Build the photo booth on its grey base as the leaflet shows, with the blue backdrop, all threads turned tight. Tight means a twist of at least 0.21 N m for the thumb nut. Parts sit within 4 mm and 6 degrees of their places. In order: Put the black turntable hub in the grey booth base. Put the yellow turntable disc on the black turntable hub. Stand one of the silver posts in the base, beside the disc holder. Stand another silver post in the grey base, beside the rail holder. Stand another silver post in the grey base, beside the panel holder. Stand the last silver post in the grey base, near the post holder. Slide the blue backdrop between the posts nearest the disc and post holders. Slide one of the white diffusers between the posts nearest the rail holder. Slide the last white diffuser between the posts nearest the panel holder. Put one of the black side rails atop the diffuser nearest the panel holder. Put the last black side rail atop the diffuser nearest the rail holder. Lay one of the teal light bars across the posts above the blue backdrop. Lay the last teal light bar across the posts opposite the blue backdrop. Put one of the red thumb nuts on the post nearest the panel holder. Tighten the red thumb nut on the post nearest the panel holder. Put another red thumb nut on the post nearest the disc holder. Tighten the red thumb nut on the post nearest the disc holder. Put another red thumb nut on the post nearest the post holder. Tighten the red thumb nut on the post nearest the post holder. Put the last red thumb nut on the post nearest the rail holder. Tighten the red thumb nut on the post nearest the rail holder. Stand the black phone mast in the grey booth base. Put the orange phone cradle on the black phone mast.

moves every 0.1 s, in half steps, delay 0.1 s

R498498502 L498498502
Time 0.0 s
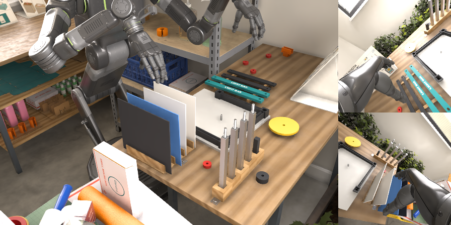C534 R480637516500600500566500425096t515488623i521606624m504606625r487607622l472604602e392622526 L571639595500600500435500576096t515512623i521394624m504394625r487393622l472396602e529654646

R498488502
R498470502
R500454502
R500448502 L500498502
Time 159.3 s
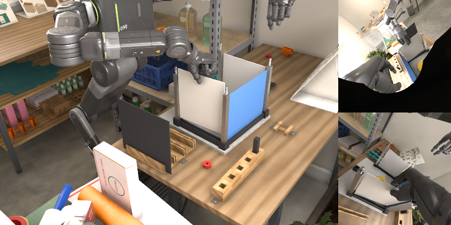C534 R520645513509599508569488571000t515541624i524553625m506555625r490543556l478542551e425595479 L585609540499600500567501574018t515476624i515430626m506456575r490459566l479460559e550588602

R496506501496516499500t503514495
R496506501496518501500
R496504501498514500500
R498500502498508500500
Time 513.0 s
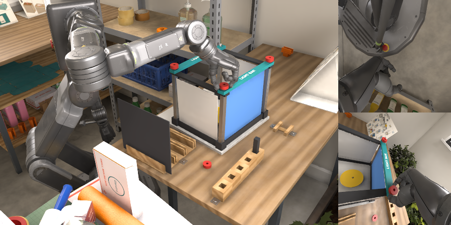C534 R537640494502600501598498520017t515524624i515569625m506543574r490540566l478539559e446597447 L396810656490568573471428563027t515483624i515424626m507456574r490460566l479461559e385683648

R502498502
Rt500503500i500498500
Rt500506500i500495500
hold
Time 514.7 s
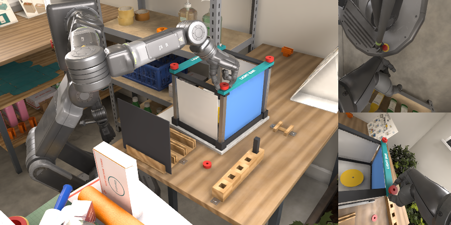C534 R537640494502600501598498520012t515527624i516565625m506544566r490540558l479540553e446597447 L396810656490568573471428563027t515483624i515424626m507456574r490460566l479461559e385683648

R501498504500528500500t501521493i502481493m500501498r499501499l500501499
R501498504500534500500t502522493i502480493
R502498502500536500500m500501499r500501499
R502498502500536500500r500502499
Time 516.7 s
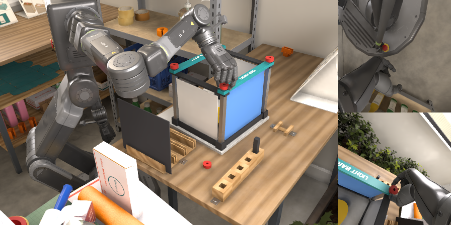C534 R537640494502600499564498424013t515527624i518565625m506546562r490543555l478542550e469606456 L396810656490568573471428563027t515483624i515424626m507456574r490460566l479461559e384684648

Rt504517495m500499501
Rt501514496i501488497
Rt500505499i501495499m500501500
Rt499499500i501500500m500501499
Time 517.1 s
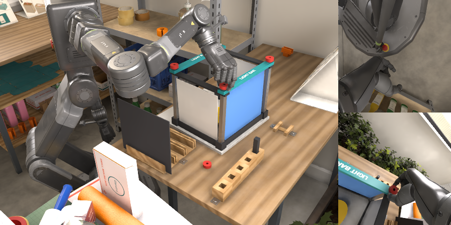C534 R537640494502600498564498424013t519527624i515566625m506545562r490543555l478543550e470607456 L396810656490568573471428563027t515483624i515424626m507456574r490460566l479461559e384684648

R502498502t500498500i501500500
Rt500498500i501501500
Rt500498500i500502500
Rt500495500i500504500m500499502r500499502l500499501
Rt499496500m500498507r500499504l501498503
Rt498498500m500498508r500497505l501498506
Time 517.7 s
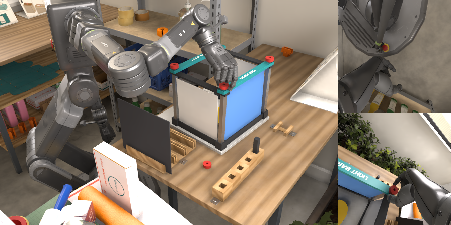C534 R537640495502600498565498424020t518522624i516570626m506545563r490543556l478542551e470607456 L396810656490568573471428563027t515483624i515424626m507456574r490460566l479461559e384684648

Rt498500500m500498508r500498506l500499503
Rm500500506r500499503l501498503
Rr500500502l501498503
Ri499500500r500500502
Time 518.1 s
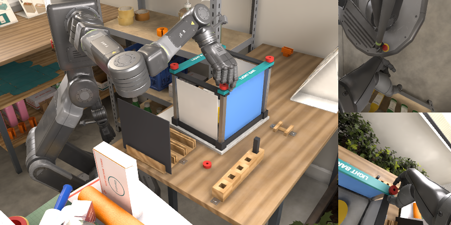C534 R537640494502600498565498424021t516521624i516572626m506543573r490540562l479539556e470606456 L396810656490568573471428563027t515483624i515424626m507456574r490460566l479461559e384684648

Rt499500500m500500501
Rr500500502l500500501
Rr500500502
R502500502500498500500r500500502l500501501
R502500502500488500500
R502500502500472502500
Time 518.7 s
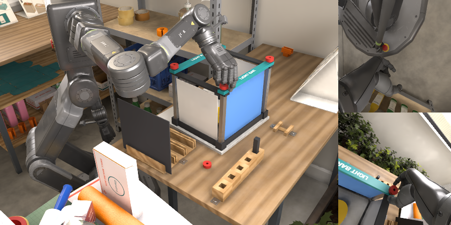C534 R537640494502600498565498424021t515521624i515572626m506543574r490540566l479539559e469606456 L396810656490568573471428563027t515483624i515424626m507456574r490460566l479461559e384684648

R500498502502448500500l500500501
R500498502502430500500
R500498502500420498500
R502498502500418498500
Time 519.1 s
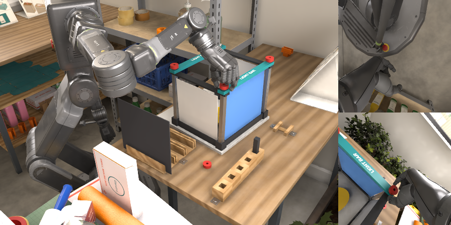C534 R537640494501600499588499453021t515521624i515572626m506543574r490540566l479539560e461603451 L396810656490568573471428563027t515483624i515424626m507456574r490460566l479461559e384684648

R502498502500418500500
R502498502502424500500t500503500i500497500
R502498502502434498500t500507499i501492499m500500499r500500498l500500498
R504498503502452498500t500501500i500499500m500500501r499500500l501500500
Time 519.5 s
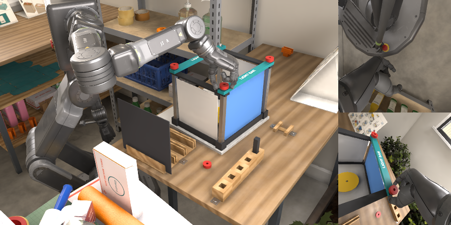C534 R537640494501600500600499504019t515523624i515570626m506543574r490540566l478539560e449598448 L396810656490568573471428563027t515483624i515424626m507456574r490460566l479461559e384684648

R502498502500476498500t500499500m500500501r500500501
R501498504r500500501l500500501
hold
hold
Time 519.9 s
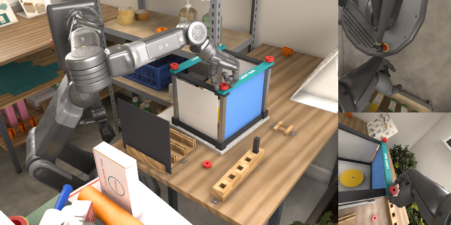C534 R537640494502600501598498520018t515523624i515570626m507543574r490540566l479539560e446597447 L396810656490568573471428563027t515483624i515424626m507456574r490460566l479461559e385684648

R502498502t500505500i500494500
hold
Rt500505500i500493500
Rt500501500i500498500
Rt501513497i502486496m500500498r500500499l501500499
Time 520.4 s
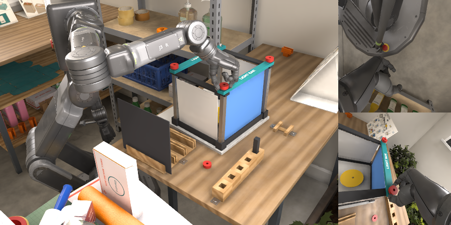C534 R537640494502600501598498520014t515526625i515566626m507543574r490540566l478539560e446597447 L396810656490568573471428563027t515483624i515424626m507456574r490460566l479461559e385684648

Rt503526491i505474489m500500497r500500497l501500497
Rt504537484i507465482m500500497
Ri506466483m500500497r500500497l501500497
Rm500500497r500500497l501500497
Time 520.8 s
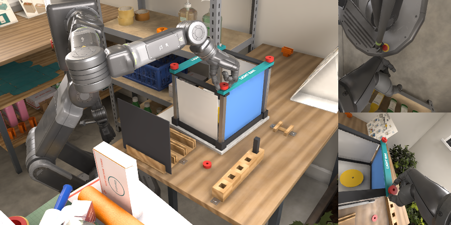C534 R537640494502600501598498520011t515527624i517563625m507543571r490540563l479539557e446597447 L396810656490568573471428563027t515483624i515424626m507456574r490460566l479461559e385684648

Rm500500497r500500497
Rm500500497r500500497l500500498
Rm500500497r500500497l500500498
hold
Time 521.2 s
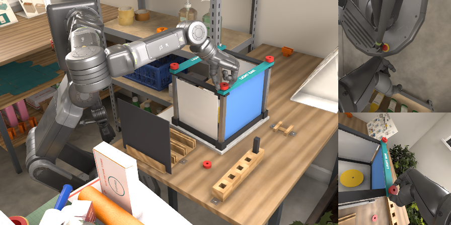C534 R537640494502600501598498520011t515527624i515563625m507543568r490540560l479539554e446597447 L396810656490568573471428563027t515483624i515424626m507456574r490460566l479461559e385684648

Rm500500497r500501498l500501498
R502498502500510500500
R502498502500524500500
R501498504500534500500m500501498r499501499l500501499
R501498504500536500500
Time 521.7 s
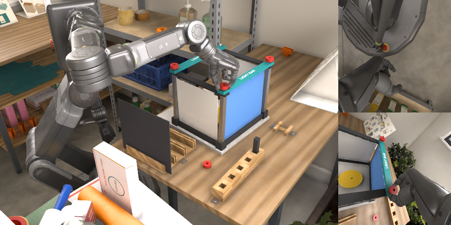C534 R537640494502600501599498513011t515527624i515563625m507543564r490540557l479540552e447597447 L396810656490568573471428563027t515483624i515424626m507456574r490460566l479461559e385684648

R501498504500536500500
R502498502500534500500t506536485m500501500r500502499l500501500
R502498502498534502500
R502498502498534502500
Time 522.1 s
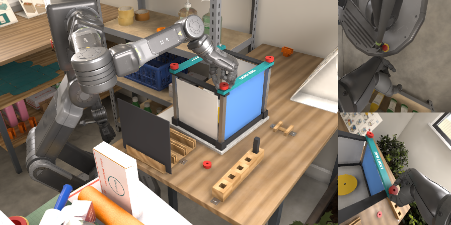C534 R537640494502600501599498488011t514527624i515563625m507545563r490542557l478541551e450598448 L396810656490568573471428563027t515483624i515424626m507456574r490460566l479461559e385684648

R501498504500536500500
R501498504500536500500
R501498504500534500500
R501498504498534502500
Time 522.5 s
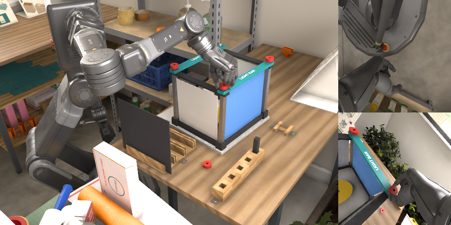C534 R537640494502600500594498465012t514527624i515563625m507545563r490543556l478542551e455601449 L396810656490568573471428563027t515483624i515424626m507456574r490460566l479461559e385684648

R501498504498534500500
R502498502498534500500
R502498502500536500500
R502498502500536502500
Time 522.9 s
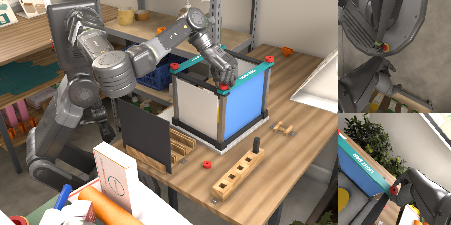C534 R537640494502600499583498444012t514527624i515563625m507545563r490543556l478542551e462604452 L396810656490568573471428563027t515483624i515424626m507456574r490460566l479461559e385684648

R501498504500536502500
R501498504498534500500
R501498504498522500500t507536484i507467484
hold
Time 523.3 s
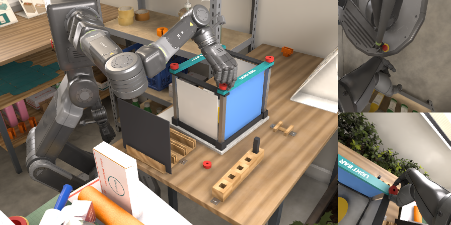C534 R537640494501600499567498426012t514527624i515563625m507545563r490543556l478542551e469607455 L396810656490568573471428563027t515483624i515424626m507456574r490460566l479461559e385684648

hold
Rt505530489i505473489
Rt502512497i502489497
Rt499499500i500500499
